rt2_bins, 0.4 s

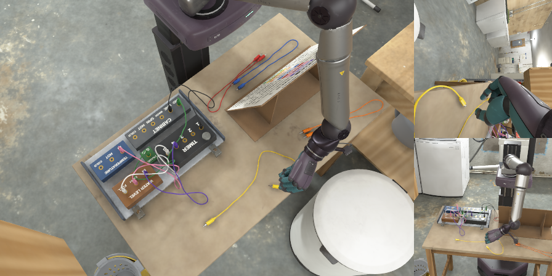R 546 -102 61, -44 -43 -79, 70 -71 0, 11, tips 14 28 124, 15 65 125, 7 43 74, -10 40 66, -22 39 60. Base. Camera 671 -431 1149, -33 21 -92, 63 77 -5

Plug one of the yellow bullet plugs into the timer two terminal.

0 128 128 122 117 137 122 227 128 128 128 128 128 128 128 128 128 128 128 128 128 128 128 128 128 128
